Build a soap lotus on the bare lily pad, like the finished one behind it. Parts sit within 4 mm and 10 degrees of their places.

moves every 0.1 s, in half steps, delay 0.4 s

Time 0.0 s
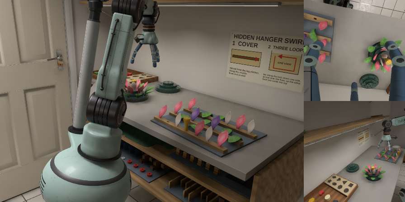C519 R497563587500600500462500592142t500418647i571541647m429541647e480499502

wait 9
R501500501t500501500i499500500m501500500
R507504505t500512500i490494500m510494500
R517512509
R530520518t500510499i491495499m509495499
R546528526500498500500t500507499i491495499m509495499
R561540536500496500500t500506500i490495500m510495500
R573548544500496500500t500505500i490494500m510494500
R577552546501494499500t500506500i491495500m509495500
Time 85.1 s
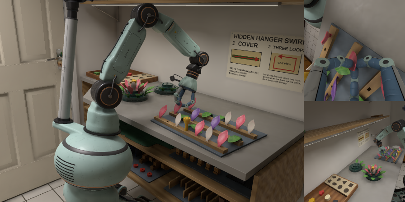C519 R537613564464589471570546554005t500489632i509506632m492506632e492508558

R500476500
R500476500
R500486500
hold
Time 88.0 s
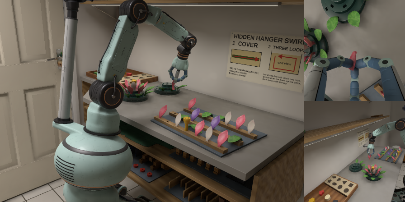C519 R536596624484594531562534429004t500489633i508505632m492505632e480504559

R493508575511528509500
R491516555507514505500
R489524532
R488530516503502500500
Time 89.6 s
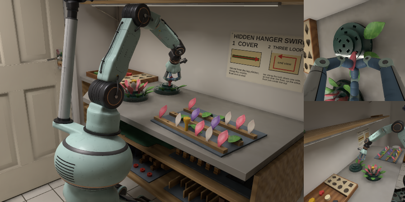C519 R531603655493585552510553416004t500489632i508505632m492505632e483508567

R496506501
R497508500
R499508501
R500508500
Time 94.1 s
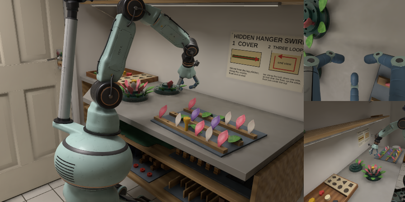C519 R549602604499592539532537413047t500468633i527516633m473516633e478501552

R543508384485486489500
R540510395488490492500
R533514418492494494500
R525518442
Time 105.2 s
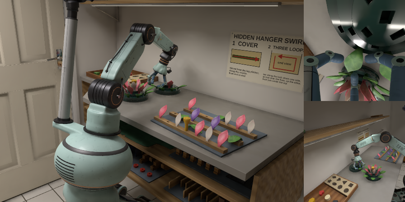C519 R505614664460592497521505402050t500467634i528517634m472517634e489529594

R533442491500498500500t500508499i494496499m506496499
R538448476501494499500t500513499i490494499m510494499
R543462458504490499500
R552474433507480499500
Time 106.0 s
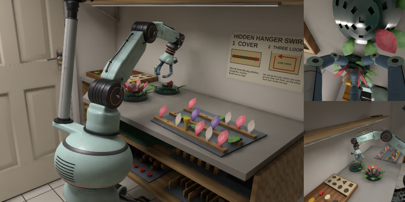C519 R515598660461592497525507404030t500478633i520512633m480512633e492527590

R559500402514452495500t500502499i495497499m504497498
R561500401514452495500t500501500i500500501m500500501
R561500401512452495500t500499501i502501502m497501502
R561500401512452495500t500499502i503502502
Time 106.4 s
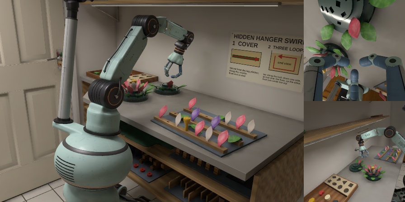C519 R529595639465594496551515416023t500480631i517510631m483510631e493519579

R561500401512450495500t500499501m498501501
R559500402510450496500
R561500403510450496500
R561500403509452495500
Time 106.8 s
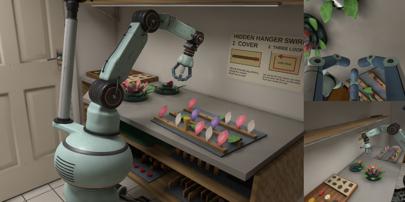C519 R542595617470595495578521441021t500481631i515509631m485509631e494513569

R559500402509452495500
R559500402507450496500
R561500401507450496500
R561500403507450496500
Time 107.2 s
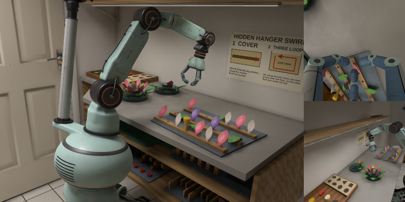C519 R555595595475597494594523476024t500480632i517510632m483510632e495511562

R561502401507450496500
R561502401504450496500
R559502402504454496500
R558504403503462497500
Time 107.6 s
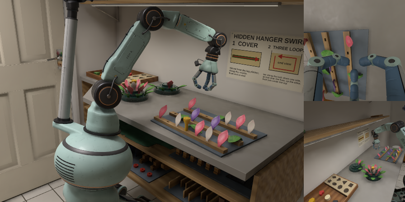C519 R570595571482598493596520518024t500480632i517510632m483510632e501512554

R555506409501472499500
R541510430500484497500
R526514452499492499500
R511520468
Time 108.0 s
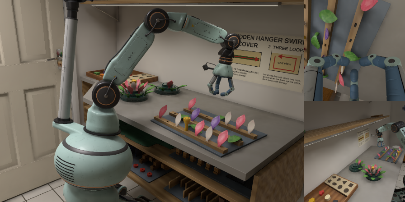C519 R582595551486599492586516548024t500480632i517510632m483510632e506514549

R504524480
R500522492
R497514497
R497506500
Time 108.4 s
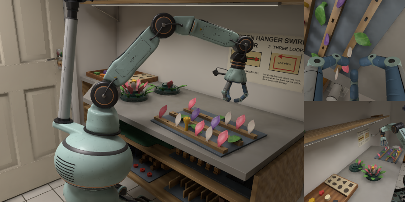C519 R591598535488599491579515560024t500480632i517510632m483510632e513518543

hold
hold
R499516499501498499500
R496532496
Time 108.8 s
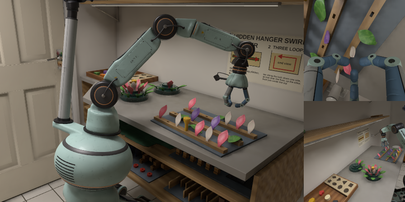C519 R591602532488599491578515560024t500480632i517510632m483510632e514519542

R492536494
R492534494
R495530494
R496522496
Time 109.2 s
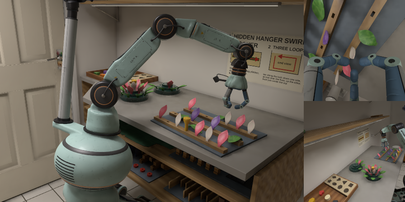C519 R591605532489599491578514561024t500480632i517510632m483510632e514519542

R497514497
hold
R500502500
R500502500t500505500i496498500m504498500
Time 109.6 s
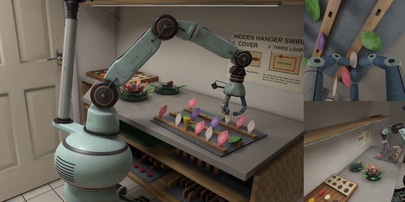C519 R589612531489599491578514561024t500480632i517510632m483510632e515519542

hold
Rt500505500i496497500m504498500
Rt500504500i496497500m504498500
Rt500504500i496497500m504498500
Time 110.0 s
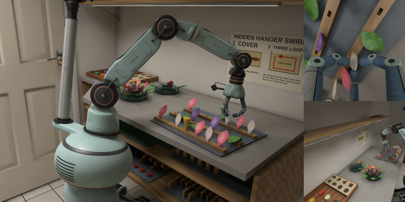C519 R589613531489599491578514561024t500480632i517510632m483510632e515520542

Rt500504500i496498500m504498500
Rt500504500i496498500m504497500
Rt500502500i496498500m504497500
Rt500501499i498499498m502499498
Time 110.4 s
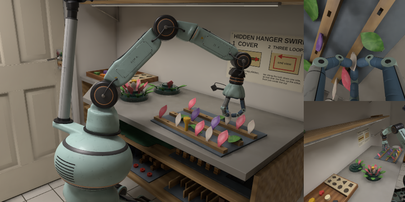C519 R589613531489599491578514561012t500487632i512507633m488507633e515520542

R500500500t500503497i496497496m504498496
Rt500504497m504497496
R500498500i496496497
R501494501
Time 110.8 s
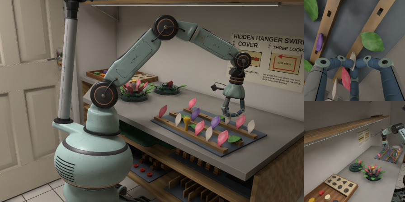C519 R589613531489599491578514561005t500489633i508505633m491505634e515520542

R501486501
R500480500
R500478500
R500478500
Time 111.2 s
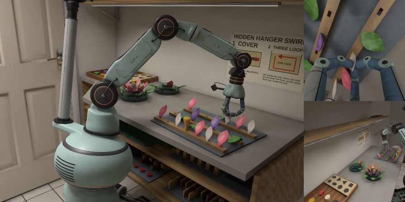C519 R589613531489599491578514561004t500489632i507506632m493506632e515520542

R500484500
Rt500505497i498495497m502496498
hold
hold
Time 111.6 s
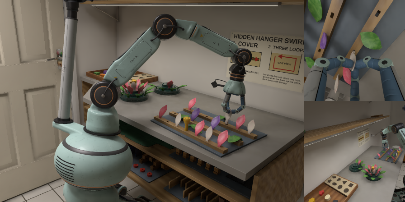C519 R589609531489599491578514561004t500489632i507506632m493506632e514519542

R500488500
R498476504
R494472514
R489472526500504500500
R481476547501510499500
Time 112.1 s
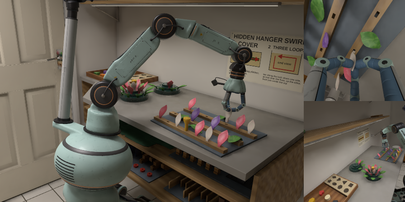C519 R589607531489599491578514561003t500489632i507505632m493506632e513518542

R470482568500516497500
R461486588500530497500
R456486600502544496500
R458488602502552496500m501496499
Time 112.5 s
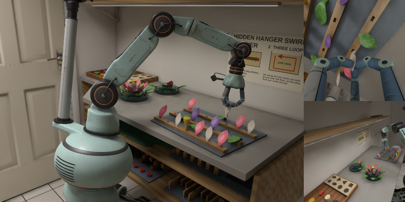C519 R588602534489599491579514560003t500489632i507505632m493506632e511516543

R458490599502554496500
R458492602502558496500
R456492600502558496500
R458492599503558497500
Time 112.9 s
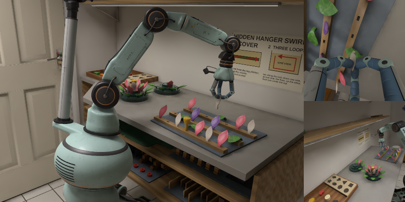C519 R580598552490599494590512541003t500489632i507505632m493506632e503512549

R458490599504558499500
R458492599503558500500
R459492597503556500500
R459492597504556499500i499495498m501495498
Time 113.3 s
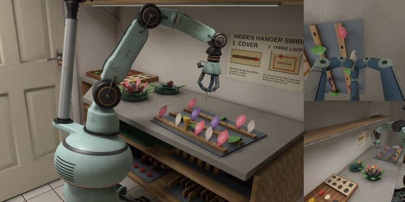C519 R571596574492600498600508500004t500489633i507505632m492505632e495509554

R458492599506558500500
R458492599504558502500
R459492597503556503500
R458492599506556503500
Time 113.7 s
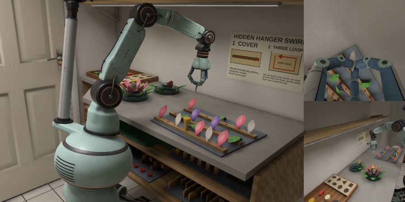C519 R562594596493600502591507459004t500489633i507505632m492505632e490508559

R458490599506556503500
R458490599506558503500
R458492599504558504500
R458494602505554506500
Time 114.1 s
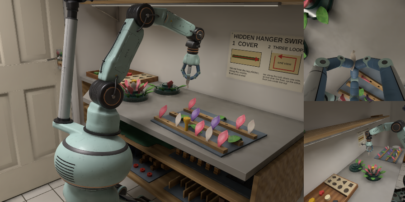C519 R553592618495600507565509425004t500489633i508505632m492505633e488508564

R456496600505548506500
R457500592504538504500
R460506578504524502500
R468518554503512500500
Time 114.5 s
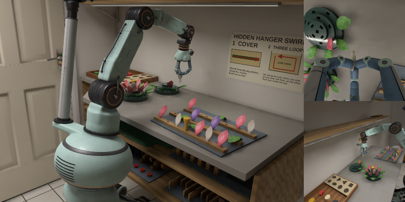C519 R544590640497599512527512405004t500489633i508505632m492505633e487511571

R473526533501506501500
R480532513
R483532502
R487524498
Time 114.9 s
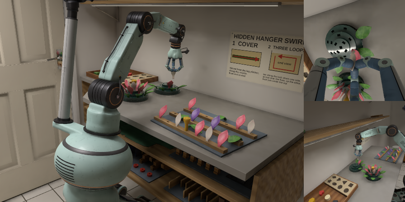C519 R534591662498599515499515401004t500489633i508505632m492505633e486517582

R493514498
R497506500
hold
hold
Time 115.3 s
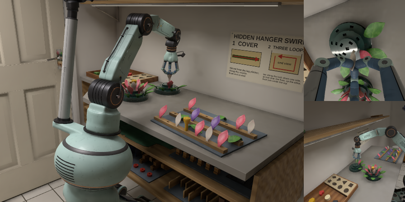C519 R529598665497599515497515401004t500489633i508505632m492505633e485517583

R501500499
R499504499500500503500
R499508499500500508500
R499510499498500507500
R497510500
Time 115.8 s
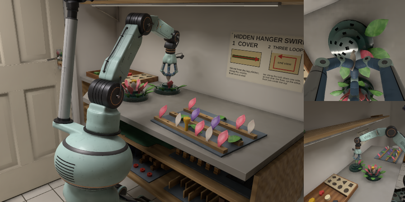C519 R528599665497599516497516401004t500489633i508505632m492505633e485517583

R494508500
R494508500
R497508500t500506495
R499508499
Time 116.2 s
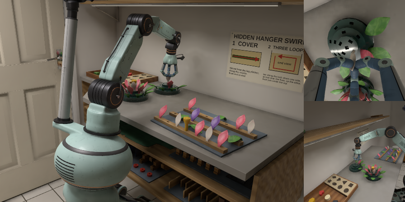C519 R528600664494599515496515401004t500489633i508505632m492505633e486518583

R500508500
R500508500
R500510500
R501510499
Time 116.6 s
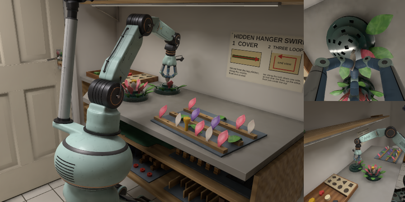C519 R527602664494599515496515401004t500489633i508505632m492505633e486518584

R503510500
R500510500
hold
R500498500
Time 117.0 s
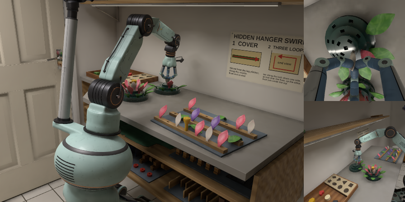C519 R527604664493599515496515401004t500489632i508505632m492505632e486519584

hold
hold
hold
hold
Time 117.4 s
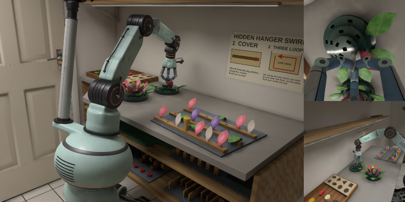C519 R527606664493599515496515401004t500489632i508505632m492505632e487519584

hold
Rt500503498i500498499m501498499
Rt500499500i499500500m501500500
Rt500498500i502501500m498501500
Rt500497500i503502500m497502500
Rm497501500
Rt500499500i503501500m497501500
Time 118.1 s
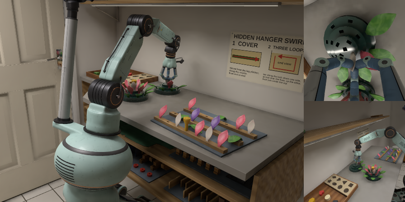C519 R527605664493599515496515401004t500489632i508505632m492505633e487519584

hold
R500500503
R500498503
R500494500
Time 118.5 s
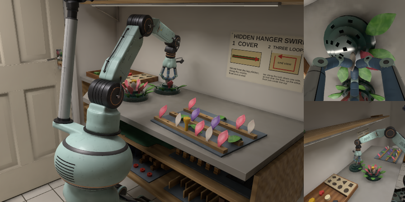C519 R527605664493599515496515401009t500486632i510507632m490506633e487519584

R500488497
R502480496
R503476494
R503474494
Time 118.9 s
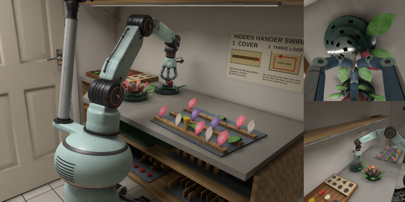C519 R527605664493599515496515401012t500486632i512507632m488507633e487519584

R506474489
R509476478
R517482460t500488500i511506500m489506500
R528492436t500483500i516509500m485509500
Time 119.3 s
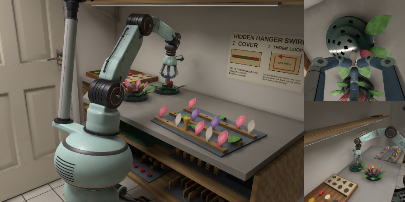C519 R528601664494599515496515401012t500486632i512507632m488507633e486518583

R538500414499502499500
R545504396496506496500t500493500
R549508387496508496500
R549510385497508494500
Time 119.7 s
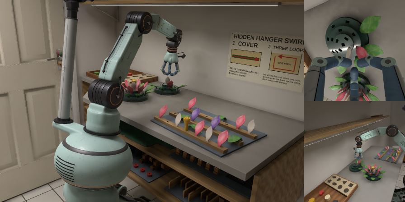C519 R531596657494599515496515401024t500479632i517510632m483510633e485513577

R550510383496506493500
R550510383495506491500
R549510385495508494500
R550510383495508494500
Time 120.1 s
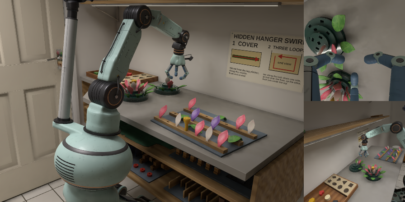C519 R539597637496599514493514401047t500469632i527516632m473516633e484508568

R550510386496508493500
R551510387496508493500
R551510385496508493500
R550510386496506493500
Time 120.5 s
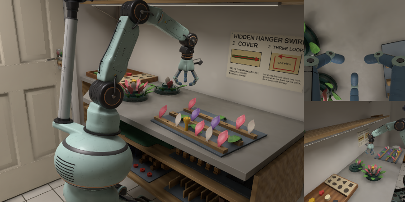C519 R550599611502599512488512401047t500468632i528516632m473516633e482504559

R550510386496506493500
R551510385496508493500
R550512386496508493500
R550514392497506494500
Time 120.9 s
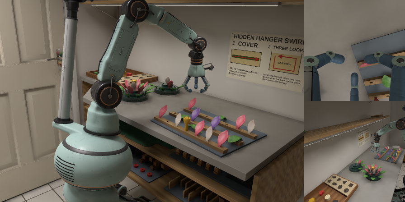C519 R562602582508599510482511402047t500468632i528516632m473516633e483502552

R543514408
R533516429497502497500
R522522456
R517528477
